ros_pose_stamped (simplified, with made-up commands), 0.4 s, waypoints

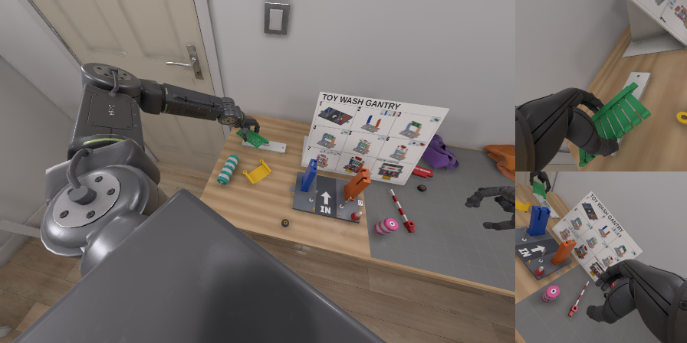R 502 -278 260, 0 -1 -100, 82 57 0, 34, tips 13 16 104, 20 62 105, 5 62 105, -8 34 55, -18 33 50. L 538 389 79, 0 0 -100, -100 9 0, 55, tips 12 -7 104, 20 -74 106, 6 -75 105, -8 -36 47, -19 -35 43. Base. Head 36 56. Camera 111 44 624, 45 32 -83, 58 -81 0
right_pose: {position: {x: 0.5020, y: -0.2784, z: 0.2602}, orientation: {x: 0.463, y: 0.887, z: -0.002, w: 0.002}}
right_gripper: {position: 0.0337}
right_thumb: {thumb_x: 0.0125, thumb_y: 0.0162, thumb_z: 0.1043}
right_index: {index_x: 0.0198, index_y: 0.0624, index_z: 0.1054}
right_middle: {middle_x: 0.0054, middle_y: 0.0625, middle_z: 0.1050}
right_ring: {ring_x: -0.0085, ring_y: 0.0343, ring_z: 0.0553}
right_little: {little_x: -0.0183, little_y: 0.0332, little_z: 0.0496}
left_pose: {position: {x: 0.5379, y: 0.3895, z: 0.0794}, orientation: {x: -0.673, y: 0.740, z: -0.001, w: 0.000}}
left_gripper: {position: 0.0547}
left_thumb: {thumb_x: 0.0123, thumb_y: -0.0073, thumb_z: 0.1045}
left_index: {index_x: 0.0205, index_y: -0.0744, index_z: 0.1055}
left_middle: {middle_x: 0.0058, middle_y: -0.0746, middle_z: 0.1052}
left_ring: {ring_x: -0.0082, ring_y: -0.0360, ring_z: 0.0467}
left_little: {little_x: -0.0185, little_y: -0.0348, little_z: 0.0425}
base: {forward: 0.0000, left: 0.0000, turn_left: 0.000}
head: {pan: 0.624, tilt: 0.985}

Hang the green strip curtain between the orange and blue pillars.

right_pose: {position: {x: 0.5027, y: -0.2804, z: 0.2585}, orientation: {x: 0.463, y: 0.886, z: -0.002, w: 0.000}}
right_thumb: {thumb_x: 0.0124, thumb_y: 0.0163, thumb_z: 0.1043}
right_index: {index_x: 0.0195, index_y: 0.0628, index_z: 0.1054}
right_middle: {middle_x: 0.0055, middle_y: 0.0626, middle_z: 0.1050}
right_ring: {ring_x: -0.0085, ring_y: 0.0342, ring_z: 0.0549}
right_little: {little_x: -0.0183, little_y: 0.0332, little_z: 0.0492}
left_pose: {position: {x: 0.5381, y: 0.3879, z: 0.0787}, orientation: {x: -0.673, y: 0.740, z: -0.002, w: 0.001}}
left_gripper: {position: 0.0406}
left_thumb: {thumb_x: 0.0136, thumb_y: -0.0291, thumb_z: 0.1014}
left_index: {index_x: 0.0188, index_y: -0.0630, index_z: 0.1053}
left_middle: {middle_x: 0.0054, middle_y: -0.0630, middle_z: 0.1039}
left_ring: {ring_x: -0.0083, ring_y: -0.0353, ring_z: 0.0474}
left_little: {little_x: -0.0183, little_y: -0.0348, little_z: 0.0425}
base: {forward: -0.0408, left: 0.0158, turn_left: 0.107}
